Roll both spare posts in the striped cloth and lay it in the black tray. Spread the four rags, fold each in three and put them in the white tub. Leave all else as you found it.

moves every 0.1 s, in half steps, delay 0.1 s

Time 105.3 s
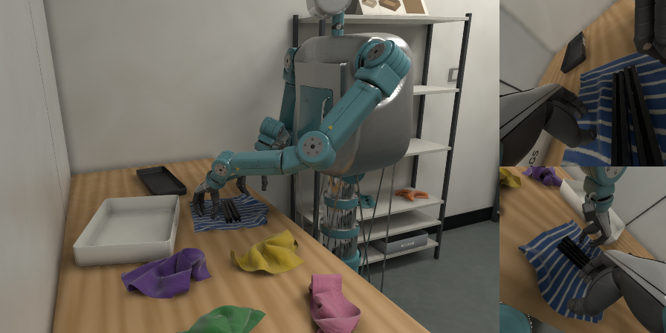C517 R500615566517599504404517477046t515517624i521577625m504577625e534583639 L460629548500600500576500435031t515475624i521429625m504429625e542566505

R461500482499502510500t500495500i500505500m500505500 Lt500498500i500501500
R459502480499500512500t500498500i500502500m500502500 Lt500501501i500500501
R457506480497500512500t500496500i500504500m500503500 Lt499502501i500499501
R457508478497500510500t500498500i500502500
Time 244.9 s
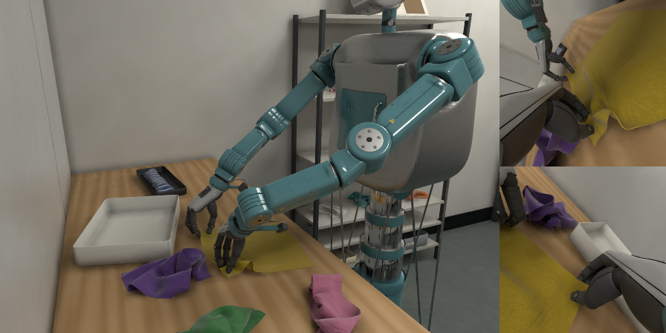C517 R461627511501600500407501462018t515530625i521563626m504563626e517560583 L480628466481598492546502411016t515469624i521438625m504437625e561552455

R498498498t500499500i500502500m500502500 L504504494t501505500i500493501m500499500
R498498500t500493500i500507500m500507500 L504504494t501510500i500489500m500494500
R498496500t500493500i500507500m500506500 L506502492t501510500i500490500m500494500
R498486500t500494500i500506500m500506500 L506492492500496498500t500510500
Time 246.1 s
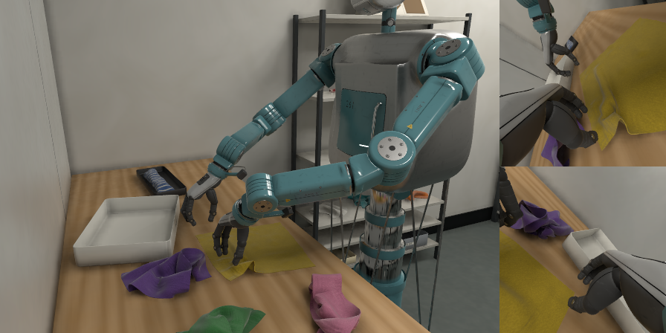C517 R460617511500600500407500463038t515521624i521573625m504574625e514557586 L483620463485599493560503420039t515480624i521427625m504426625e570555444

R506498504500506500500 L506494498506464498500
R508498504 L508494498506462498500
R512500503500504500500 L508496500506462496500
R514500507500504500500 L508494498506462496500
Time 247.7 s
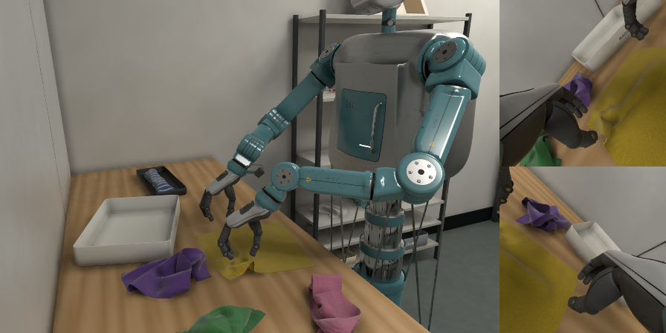C517 R473617517500600500404500473038t515521624i521573625m504574625e519562594 L490617461498600498600502508039t515480624i521427625m504426625e586566444

R518502509 L508500498502478498500
R510500505 L506500500502488498500
hold
hold
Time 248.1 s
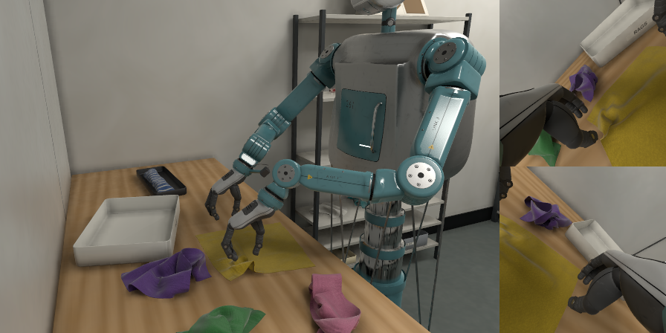C517 R477617518500600500403500474038t515521624i521573625m504574625e519562596 L492617461500600500597500525039t515480624i521427625m504426625e586568447

hold
hold
L500506500500498500500t500502500i500497500m500498500
L502510502t500504500i500496500m500496500
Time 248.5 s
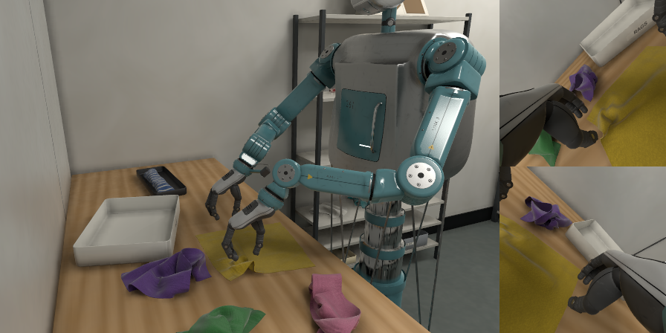C517 R477617518500600500403500474038t515521624i521573625m504574625e519562596 L492617461500600500597500525039t515480624i521427625m504426625e586568447

L502514504500498500500t500505500i500494500m500494500
L502518504t500503500i500497500m500497500
L502520502500498500500t500506500i500494500m500494500
L502522502t500503500i500498500m500498500
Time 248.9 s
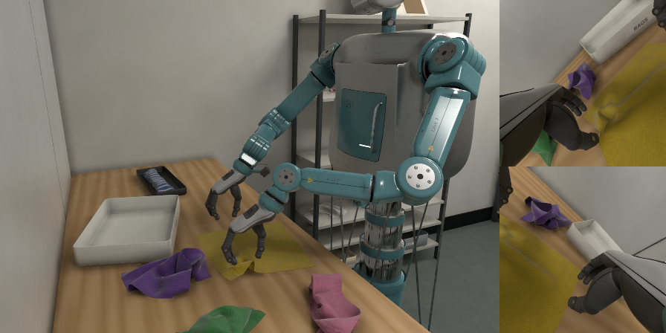C517 R477617518500600500403500474038t515521624i521573625m504574625e519562596 L493620461500600500596500527048t515485624i521421625m504421625e587569448

L502522502500498500500t500505500i500495500m500495500
L500524502e498500502
L500524500t500503500
L500522498
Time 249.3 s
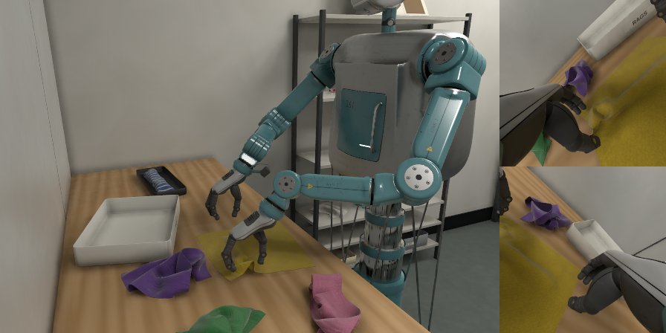C517 R477617518500600500403500474038t515521624i521573625m504574625e519562596 L493624462500600500596500528057t515489624i521417625m504417625e587570449

L500522500
L500518500t500502500i500498500m500498500
L498510498t500503500i500497500m500497500
L496504498t500502500i500498500m500498500
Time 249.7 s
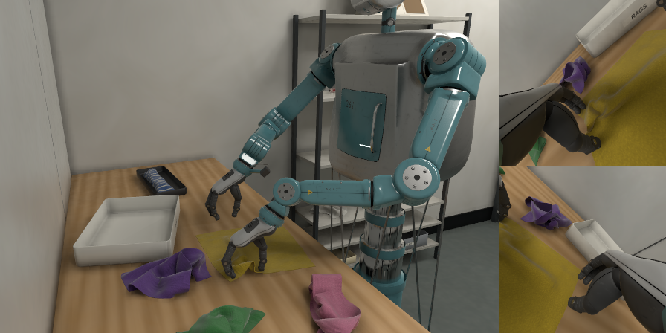C517 R477617518500600500403500474038t515521624i521573625m504574625e519562596 L493629461500600500596500528061t515491624i521415625m504416625e587570450

L494504498t500505500i500495500m500493500
L492502498t500502500i500498500m500496500
L494502498t500506500i500493500m500490500
L494502498t500503500i500497500m500495500
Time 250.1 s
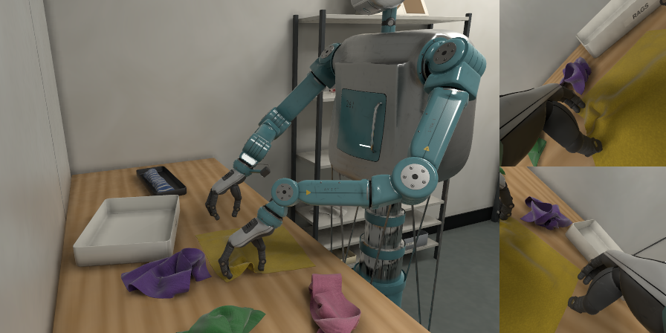C517 R477617518500600500403500474038t515521624i521573625m504574625e519562596 L492629461500600500596500528068t515495624i521412625m504412625e586570450

L494502498t501508500i500491500m500489500
L494502498t501505500i500497500m500494501
L494502496t501509499i500495500m500490500
L494502496i500499500m500494500
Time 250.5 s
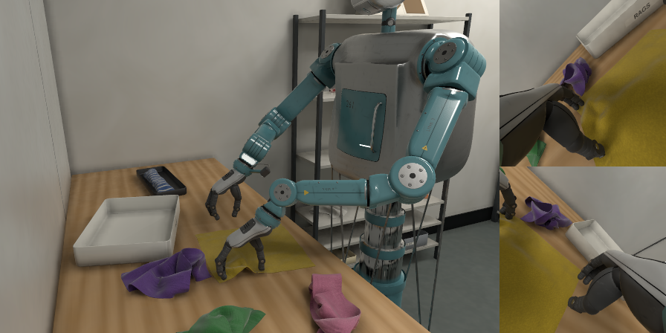C517 R477617518500600500403500474038t515521624i521573625m504574625e519562596 L490629461500600500596500528084t515502624i521405625m504403625e585569451

L494502496t500505500i500495500m500491500
L494502498t500501501i500498500m500495500
L494502498t500502500i500497500m500493500
L494502498i500497500
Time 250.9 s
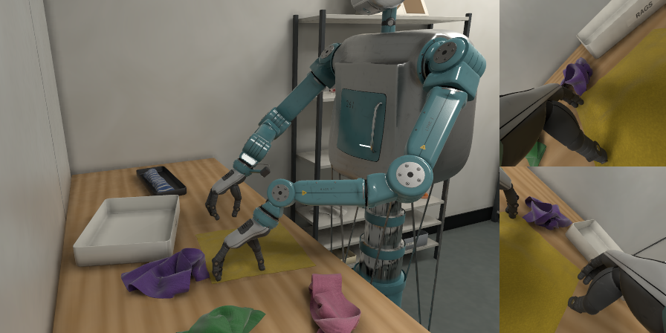C517 R477617518500600500403500474038t515521624i521573625m504574625e519562596 L489629460500600500596500528096t515508624i521400625m504395625e583569451

hold
L498500500t500501500i500498500m500499500
L500492500m500501500
L500484500m500503500
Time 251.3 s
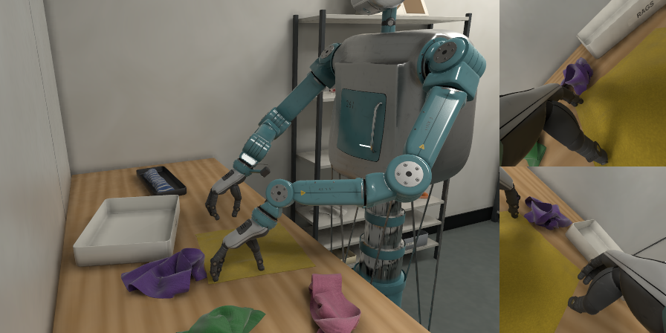C517 R477617518500600500403500474038t515521624i521573625m504574625e519562596 L488629460500600500596500528096t515510624i521397625m504391625e583569451

L500478500m500504500
L502476500t500497500i500502500m500504500
L502478502t500497501i500501500m500501501
L504482500t500491502i500504501m500503501
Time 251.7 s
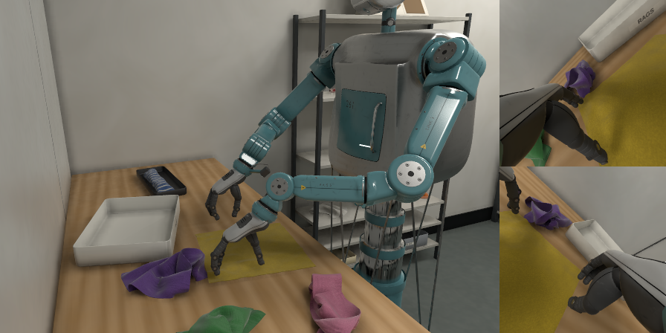C517 R477617518500600500403500474038t515521624i521573625m504574625e519562596 L489624460500600500596500528096t516508624i521398625m504395625e583568450

L502484502t500496500i500504500m500506500
L502486502t500497500i500505500m500507500
L502486502t500499499i500503500m500510500
L504488500500502500500t499496500i500505500m500506500
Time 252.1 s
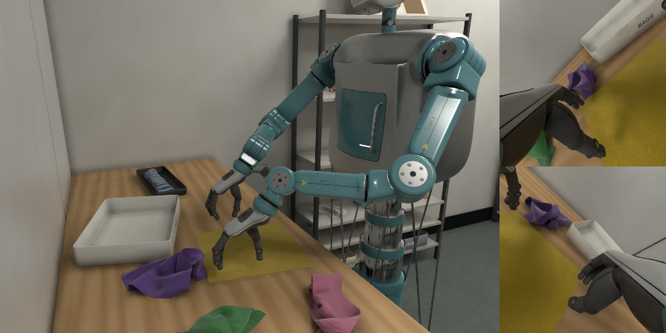C517 R477617518500600500403500474038t515521624i521573625m504574625e519562596 L489621460500600500596500528085t516503625i521403626m504401625e584568449

L504488500t499491500m500510500
L504490500t500494500i500506500m500506500
L504490502t500491500i500509500m500505500
L504492502t500496500i500511500m500506500
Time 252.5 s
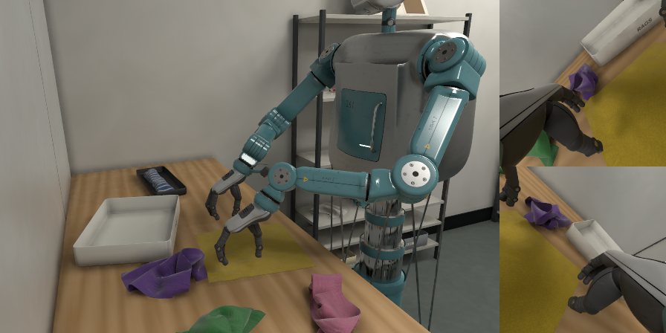C517 R477617518500600500403500474038t515521624i521573625m504574625e519562596 L490619461500600500596500527070t515495625i521409626m504411625e584568448

L504494500500502500500t500492500i500510500
L504494502t500491500i500504500m500507500
L504496502t500491500i500504500m500505500
L504496502t500497500i500505500m500505500
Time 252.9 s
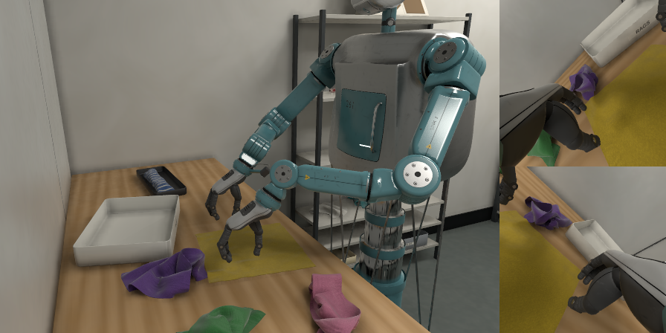C517 R477617518500600500403500474038t515521624i521573625m504574625e519562596 L491617461500600500597500526053t515486625i521419626m504418625e585568447

Lt500498500m500505500
L502500500t500497500i500505500m500505500
L502500500m500505500
Lt500498499i500503499m500501499
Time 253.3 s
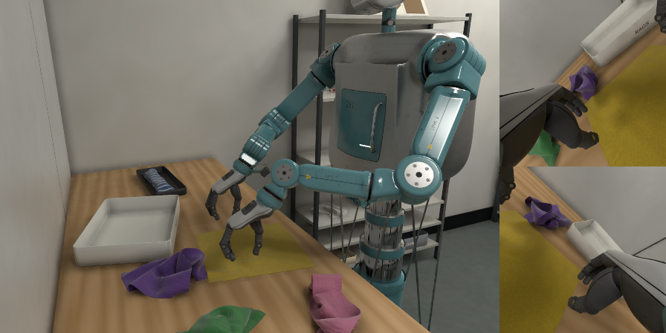C517 R477617518500600500403500474038t515521624i521573625m504574625e519562596 L492617461500600500597500526043t515482625i521425626m504424625e586568447

Lt501491498i500507499m500503499
Lt500498500i500502500m500501500
Lt500495500i500503500m500502500
R500506500 L500506500t499503501i500497501
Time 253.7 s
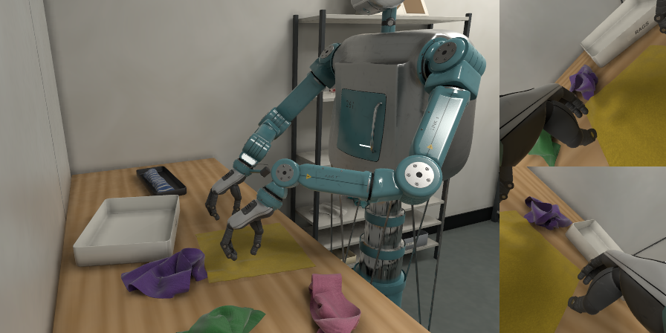C517 R477617518500600500403500474038t515521624i521573625m504574625e519562596 L492617461500600500597500526034t516477624i521430625m504426625e586568447

R500516500 L500516500i500497500
R500526498 L502526500t500503500
R500532496 L502530500500502500500
R500534496 L500534500
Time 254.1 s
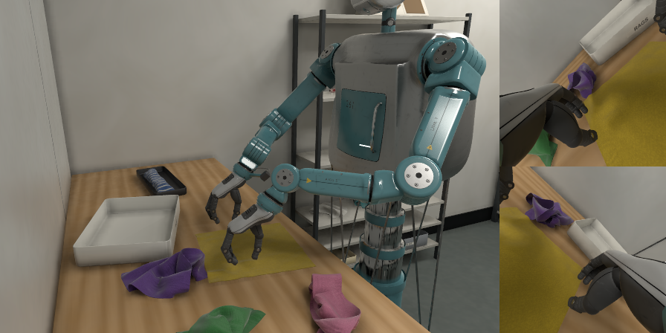C517 R477620518500600500403500474038t515521624i521573625m504574625e520563596 L492621461500600500597500526037t515479625i521427625m504427625e586569448

R500534496500502500500 L500534500
R500532496 L502532502
R500528498 L502528500
R500520498 L502522500
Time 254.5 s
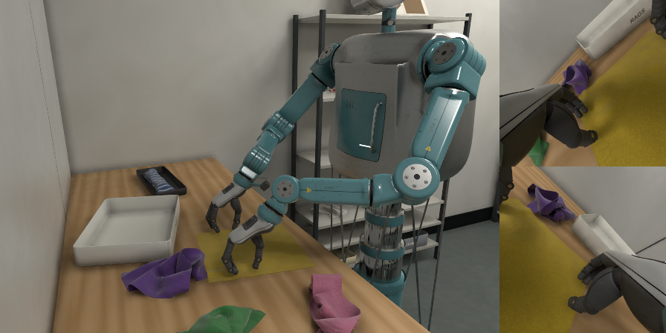C517 R477627517500600500403500475038t515521624i521573625m504574625e522565593 L492626461500600500597500525038t515480624i521427625m504427625e586570449

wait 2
R500506500
Rt501503500i500499500 Lt500498500i500501500
Rt501507499i500496500m500499500 Lt501493499i500504499m500501500
Rt501511498i500494499m500497499 Lt501488498i500507499m500503500
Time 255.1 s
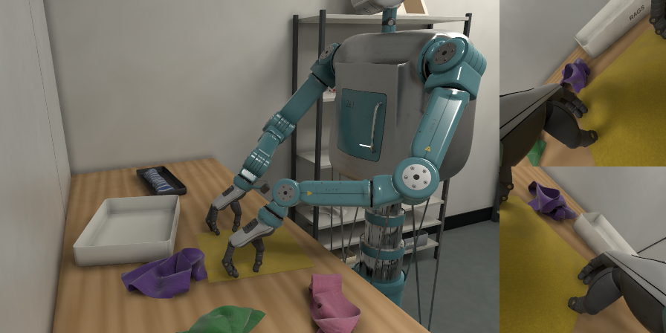C517 R477629517500600500403500475038t514520624i521573625m504573625e523566592 L492629461500600500597500525038t515480624i521427625m504427625e586570450

Rt501511498i500494499 Lt501487498i500508499
Rt501512497i500492498m500495499 L500504500t501484496i500510498m500506499
Rt501509498 Lt501489497m500505499
Rt501505499m500497500 Lt500496499i500504499
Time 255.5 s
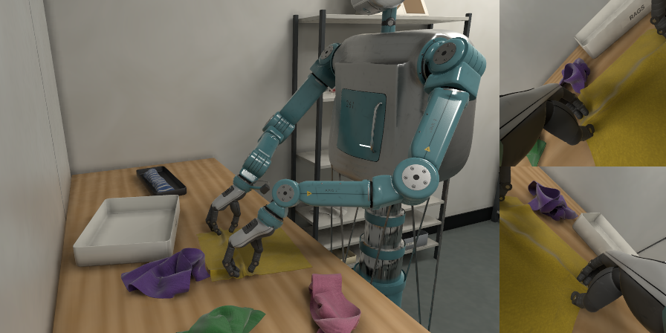C517 R477629517500600500403499475022t516532622i521567624m504570624e523566592 L492629461500600500597500525018t516466622i521435624m504431624e586570450

Rt500502500i500498500m500498500 Lt500502502i500500501
Rm500498501 Lt499505502i500498501m500501501
Rt499491503i500504502m500501502 Lt500503501i500499501
Rt499493503m500503502 Lt500500501i500500501m500502501
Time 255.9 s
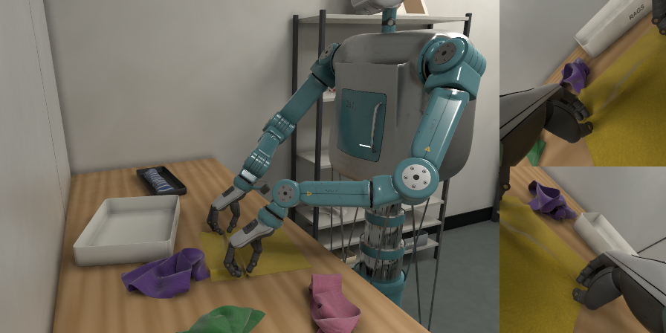C517 R477629517499600500403499475013t516537622i521563624m504566624e523566592 L492629461500600500597500525012t516464622i521439624m504434624e586570450

Rt500499501i500500501m500501501 Lt500498500i500501500
Rt500497501i500499501m500497501 Lt500495499i500503500m500503500
Rt500503499i500497499m500499500 Lm500503500
Rt501510497i500494498m500497499 Lt500499500m500502500
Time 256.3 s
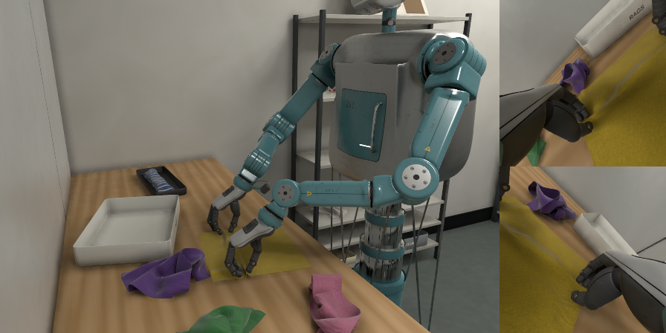C517 R477629517499600500403499475018t515532624i521564625m504565625e523566592 L492629461500600500597500525008t516462622i521440624m505437624e586570450

Rt501514496i500492497m500496498 Lt500500501
Rt501515496i500491498m500496499 Lt500499500i500501500m500501500
Rt501513495i500491497m500496499 Lt500497499i500503499m500502500
Rt501512495i499491497m500496499 Lt501492497i500506498m500504499
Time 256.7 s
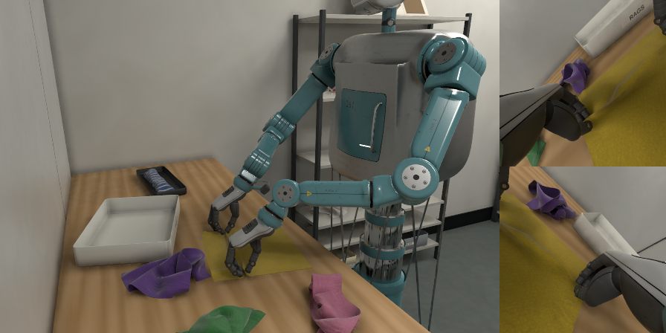C517 R477629517500600500403500475002t516543621i521558623m504561623e523566592 L492629461500600500597500525005t516460622i521442624m505439624e586570450

Rt501513494i499490496m500495499 Lt501491497i500507498m500504499
Rt501514494i499489496 Lt501486495i499509497m500505499
Rm500496499 Lt501485494i499510497m500505499
Rt502515494i500488496m500496499 Lt502484493i499511496m500504499
